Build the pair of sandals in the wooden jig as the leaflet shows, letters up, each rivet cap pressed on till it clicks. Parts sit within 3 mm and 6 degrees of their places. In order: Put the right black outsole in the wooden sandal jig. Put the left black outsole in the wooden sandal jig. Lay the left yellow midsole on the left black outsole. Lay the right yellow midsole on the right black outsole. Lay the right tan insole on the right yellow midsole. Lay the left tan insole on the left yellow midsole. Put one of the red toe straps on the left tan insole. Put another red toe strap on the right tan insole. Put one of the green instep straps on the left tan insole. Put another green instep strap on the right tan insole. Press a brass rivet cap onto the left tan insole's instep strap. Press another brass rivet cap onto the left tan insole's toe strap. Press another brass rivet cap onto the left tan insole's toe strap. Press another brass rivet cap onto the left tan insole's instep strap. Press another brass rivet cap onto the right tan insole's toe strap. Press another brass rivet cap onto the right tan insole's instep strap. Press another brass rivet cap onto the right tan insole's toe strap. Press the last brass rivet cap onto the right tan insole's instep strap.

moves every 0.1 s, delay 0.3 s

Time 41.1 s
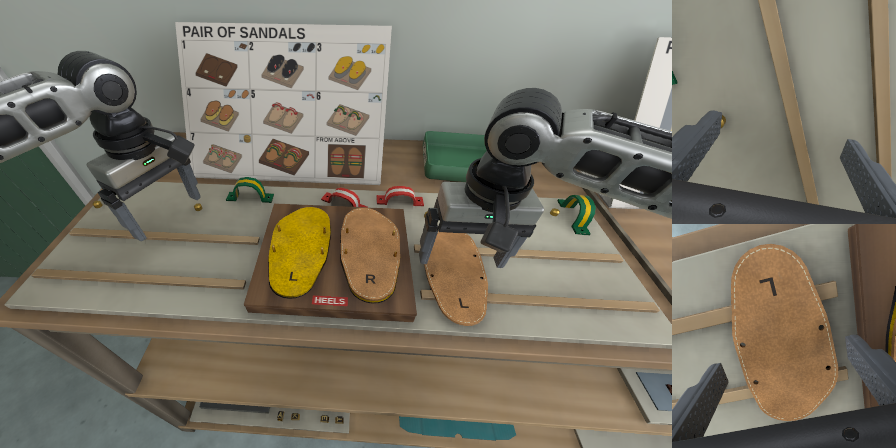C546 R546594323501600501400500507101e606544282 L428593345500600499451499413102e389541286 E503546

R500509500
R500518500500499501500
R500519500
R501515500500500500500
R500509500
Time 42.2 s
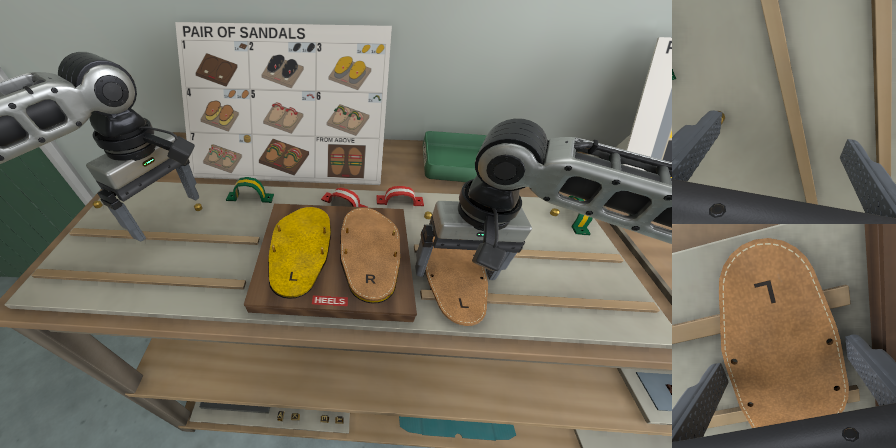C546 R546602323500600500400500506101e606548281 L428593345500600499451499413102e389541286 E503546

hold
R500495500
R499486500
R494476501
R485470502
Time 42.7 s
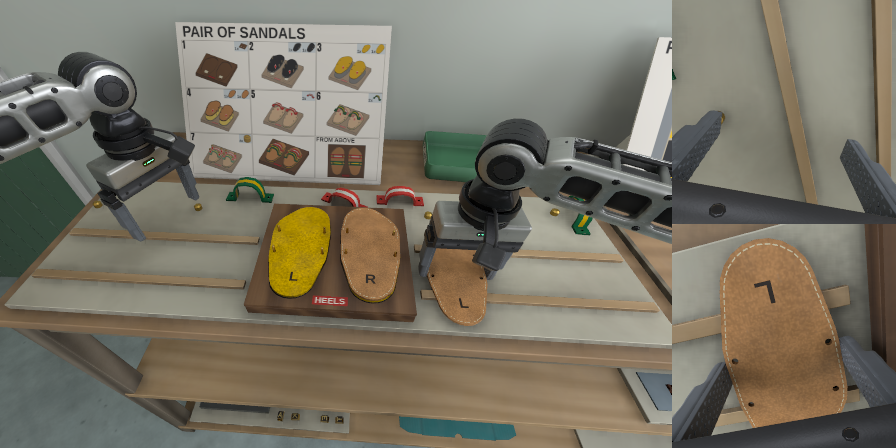C546 R546601323500600500400500506091e606548281 L428593345500600499451499413102e389541286 E503546

R472472503e481488520
R459480505e470491526
R452490506e463496527
R449496507
R447499507
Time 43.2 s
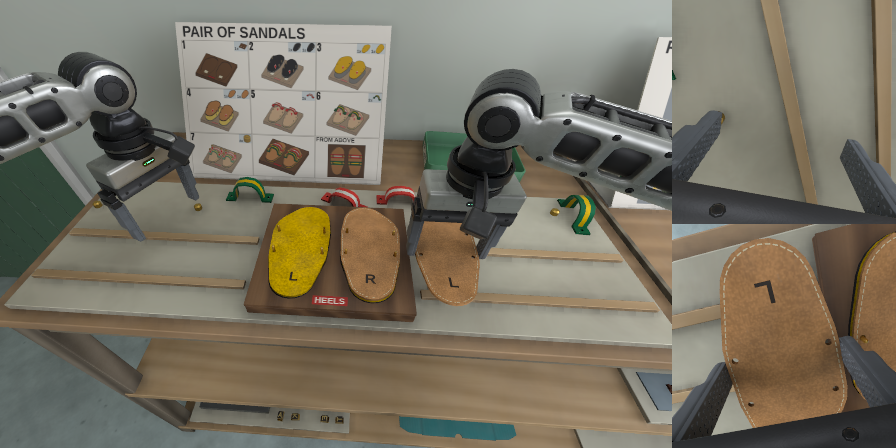C546 R535588324500600500400500506091e598542290 L428592345499600499451499413102e389541286 E503546

R447500506 L500500500
R447501506
R447500507
R450501506
R456503505e459496504
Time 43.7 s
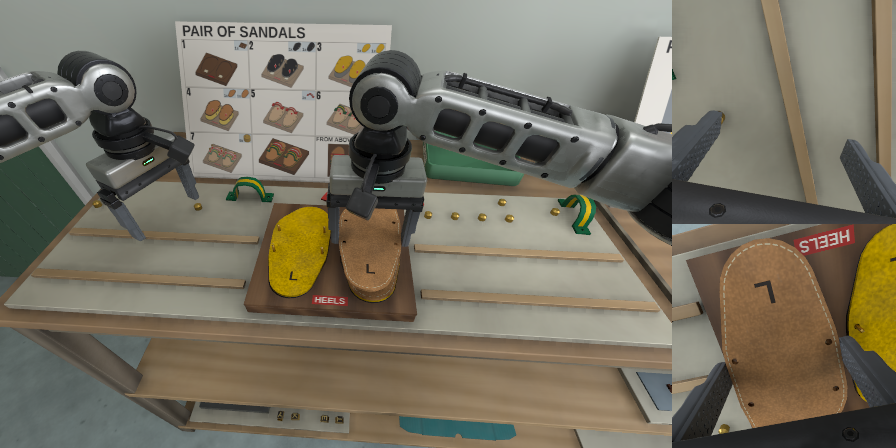C546 R506587328500600500400500506091e572542302 L428592345499600499451499413102e389541286 E503546

R467506505e467496502
R481509503
R491509502
hold
hold
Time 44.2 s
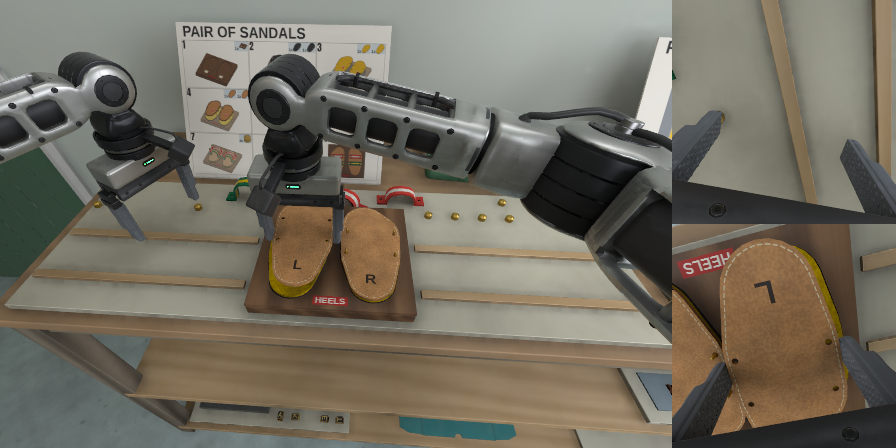C546 R485589330500600500400500506091e552541304 L428593345499600499451499413102e389541286 E503546

hold
R500502500499499500500
R500504501
R500505501
R500504500
R500504499
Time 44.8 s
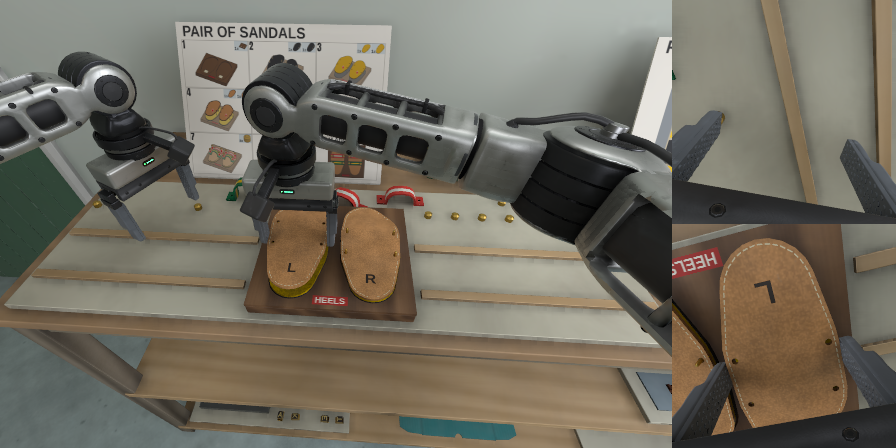C546 R484591331500600500400500505091e551542304 L428592345500600499451499413102e389541286 E503546

R501505499
R501506499
R500505500
hold
hold
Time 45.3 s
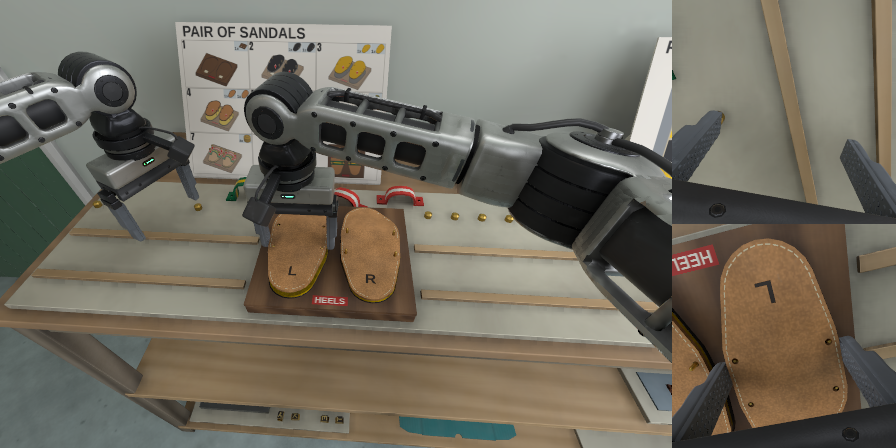C546 R484594331500600500400500505091e551544303 L428593345500600499451499413102e389541286 E503546

hold
R500500500500500501511 L500500500500500500460
L500500500500500500460
L500500500500500500460
L500500500500500500474
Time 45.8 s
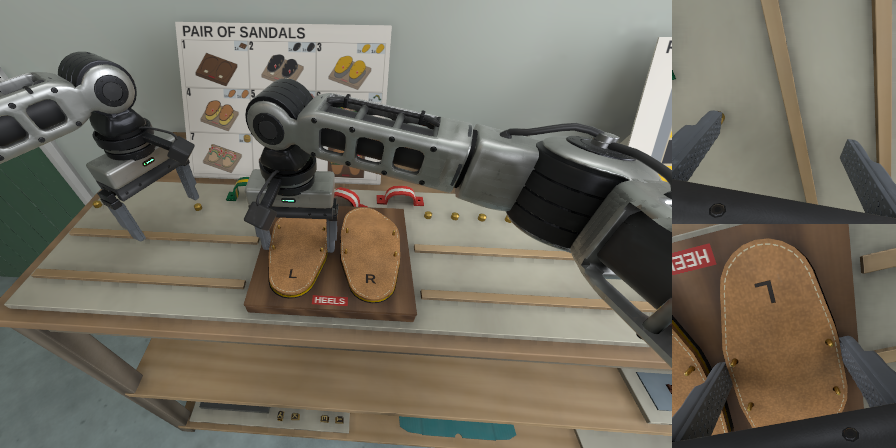C546 R484595331499600500400500505091e551544303 L428592345500600499451499413091e389541286 E503546

hold
hold
R500495500
R500487500
R504483501500497500500 L505498501
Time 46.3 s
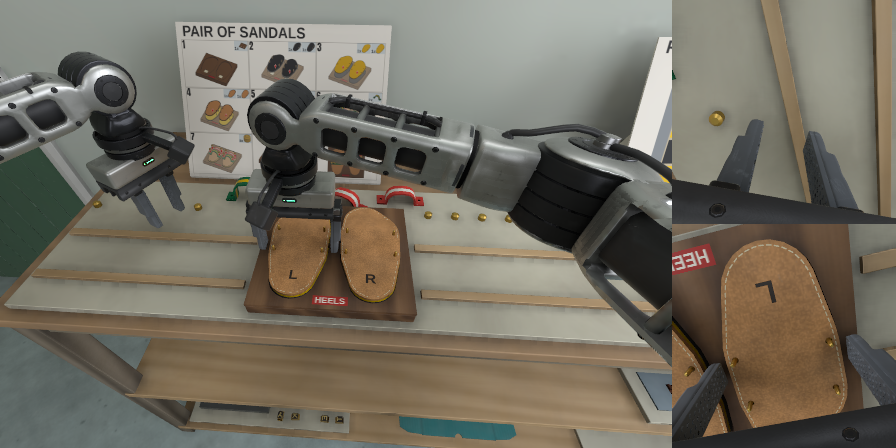C546 R484595331499600499400499505102e552544303 L428592345499600499451499413036e389541286 E503546

R512486503500493499500 L513494503
R523491508500487500500 L525493507
R534494513500478500500 L538495510
R542497515500472500500 L548497513
R546499516500470500500 L553498514e536500527
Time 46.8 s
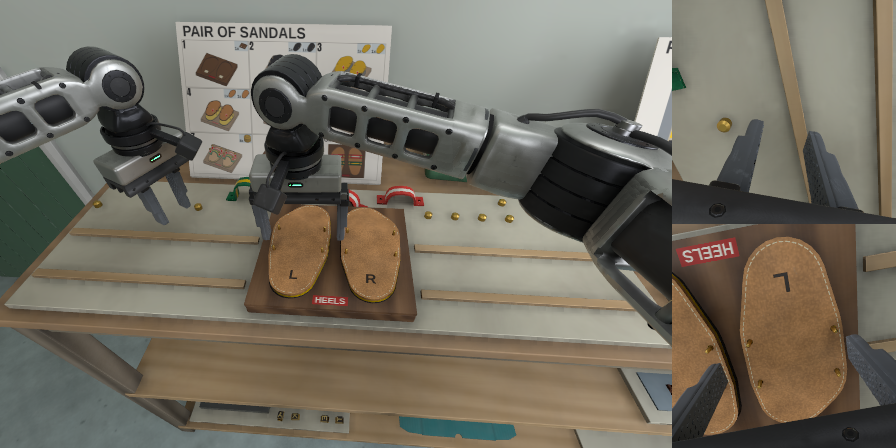C546 R490588332500600500400500494102e556541304 L434591347500600499451499413036e392541289 E503546

R548500517501469500500 L554499514501500500500e538499525
R548500517501469500500 L555500514e541498523
R548501517500469500500 L555500514
R548500517500469500500 L555499515
R548500517500469500500e527494490 L554500514
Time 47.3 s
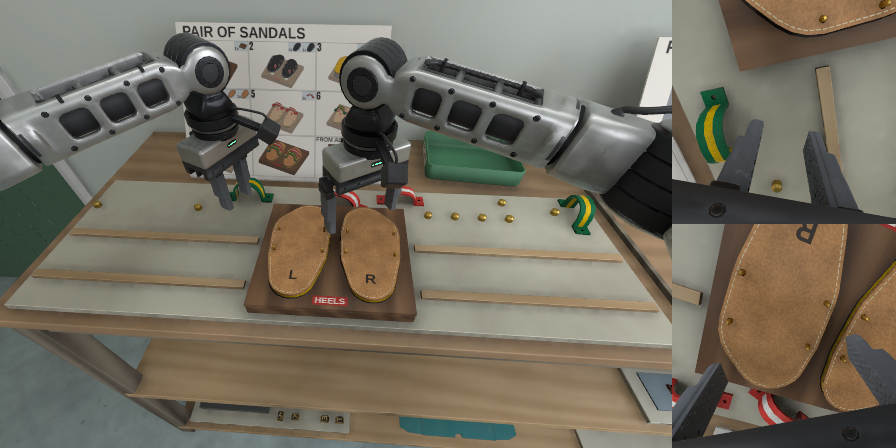C546 R515587341499600500419500442102e575540301 L463590354499600499451499413036e412541303 E503546

R548501517500469500500e523493491 L554500514
R546504516501470499500 L552500514501501499500
R542507515501470500500 L548501513
R533510512500474500500 L537504510
R521510508500481500500 L523507507
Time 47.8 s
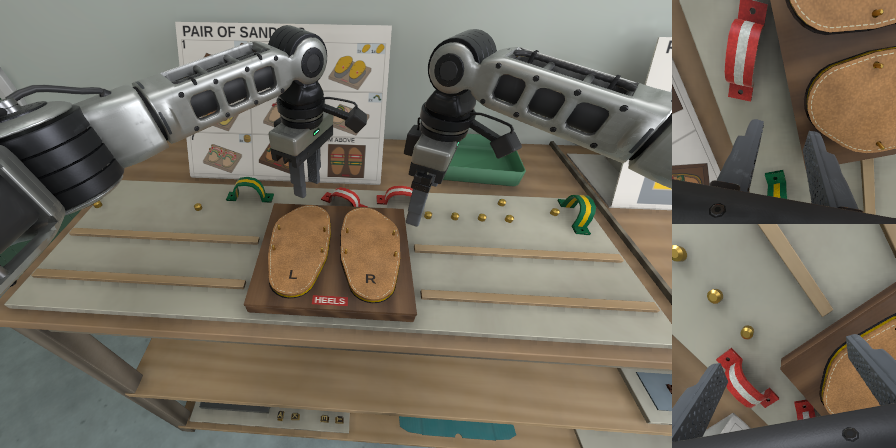C546 R541588350499600500464500407102e589538296 L492590362500600499451499413036e442539311 E503546

R511508504500488499500 L510507504
R504504502 L503504501
hold
hold
L499507501500499500500
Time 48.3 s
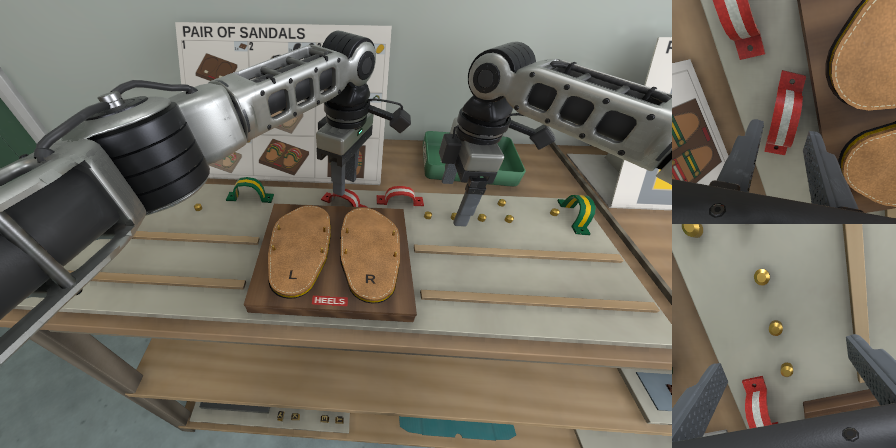C546 R552592354500600500495500400102e592539294 L504592365500600500451500413036e458538309 E503546

L499514501
R500500500 L499515501
L499512500
L500507500
hold
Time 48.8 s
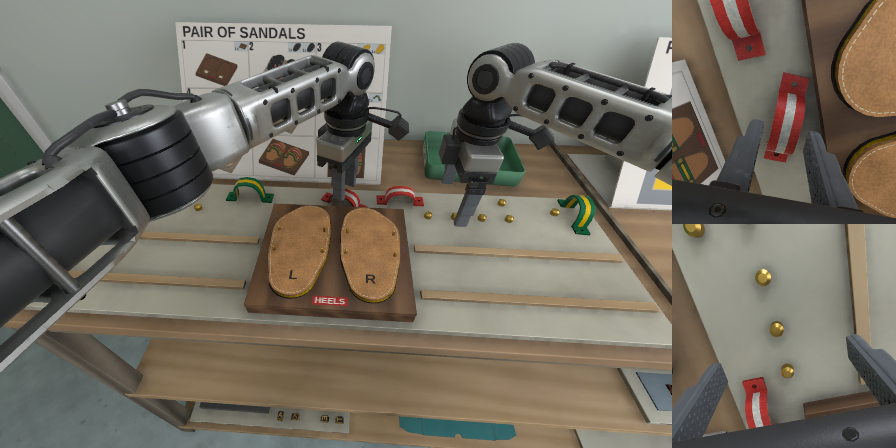C546 R551592354500600500494500400102e592539294 L504597365500600500451500413036e458540309 E503546

L500500500
hold
L500500500500500500481
hold
hold
hold
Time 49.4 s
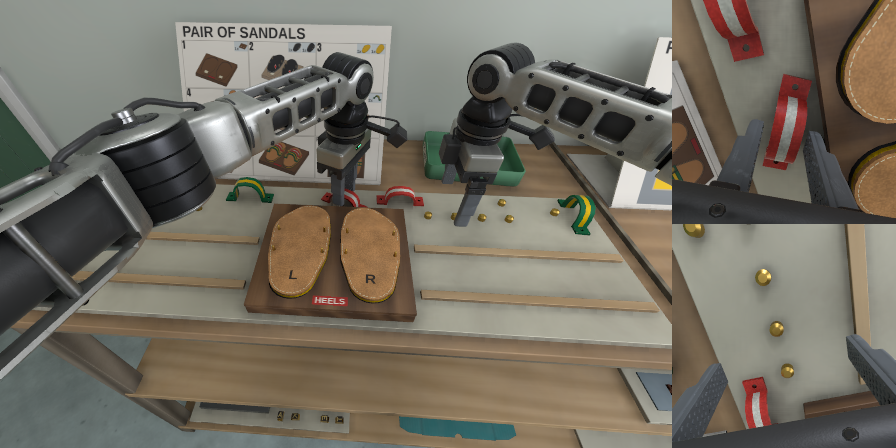C546 R551592354500600500494500400102e592539294 L504599365500600500451500413023e458541309 E503546

L500499500
L500492500500499500500
L499483499500498500500
L496474495500494500500
L492469489500490500500e474486505
L486471480500487500500e462491504
L480479471500486500500
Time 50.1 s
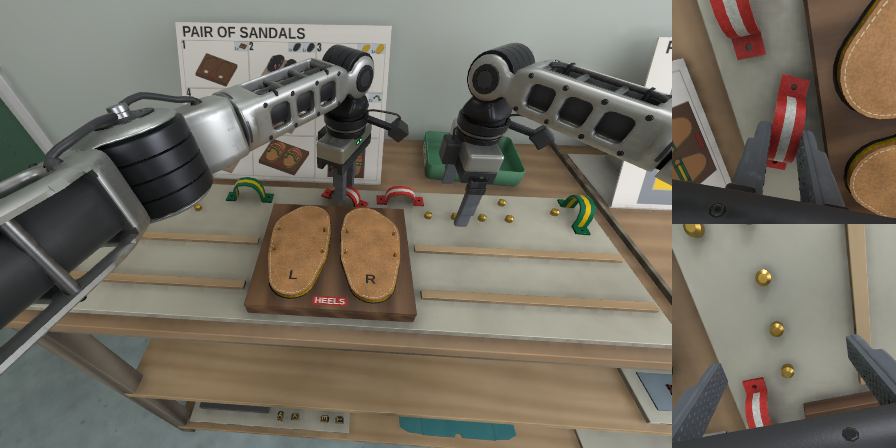C546 R551592354500600500494500400102e592539294 L503594365500600500454500411023e455539310 E503546

L475489464499485500500
L473497461499484500500
L475503465499485500500
L479505471499488500500
L487509480499492500500
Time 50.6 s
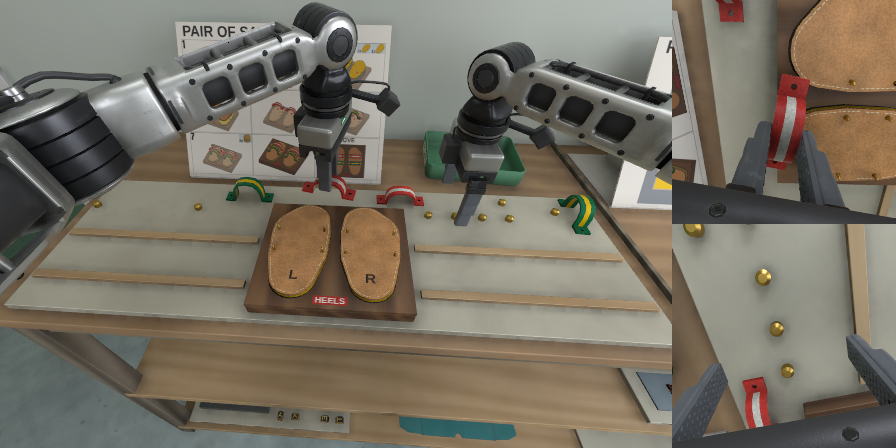C546 R551592354500600500494500400102e592539294 L493582350500600501478501403023e431539310 E503546

L493511489499496500500
hold
hold
L500501500
hold
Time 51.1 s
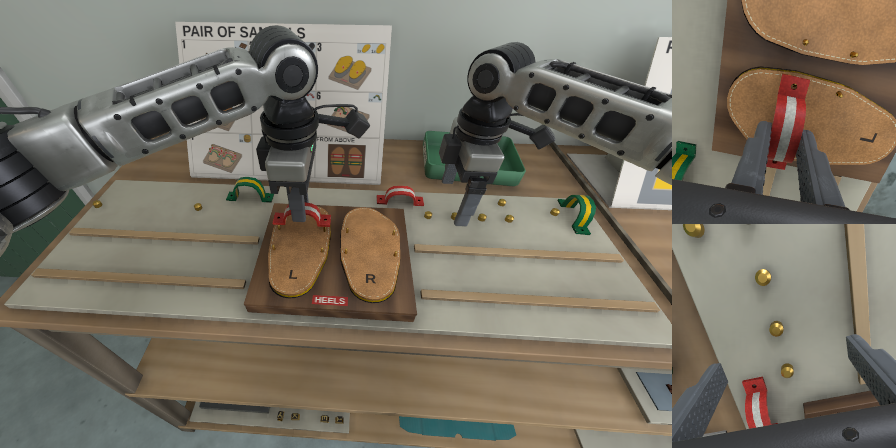C546 R551592354500600500494500400102e592539294 L485586339500600501494501400023e422543307 E503546

hold
hold
R494495503501500500460 L500502500499500500500
R486491508501500500460 L500504501498500499500
R475492516500500500460 L500504500
R467496521500500500474 L500504500
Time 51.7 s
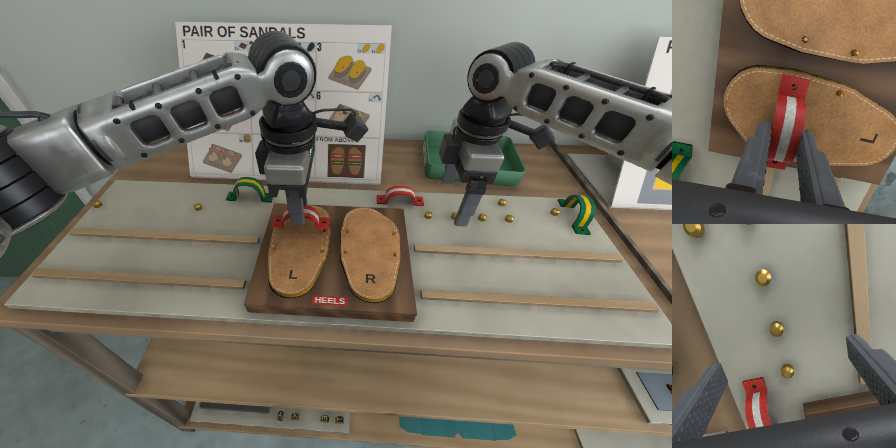C546 R551592354500600500494500400100e591539295 L485586339500600500494500400023e422544307 E503546

R464500521500500500500 L500504500
R468502519 L500504500
R478505514 L500504500e501498501
R487507508 L500503500
R495506504 L500501501500500500500
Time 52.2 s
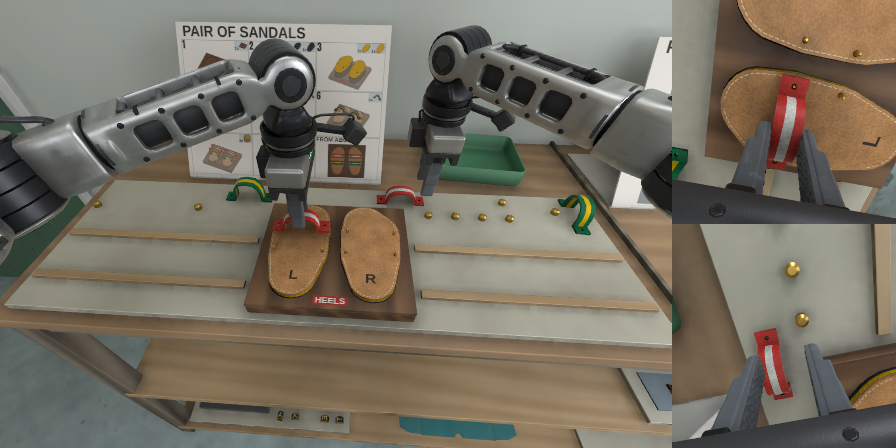C546 R536590364500600500494500400036e571537303 L485588339501600499494499400023e422545306 E503546

hold
hold
hold
L500500500500500500513
hold
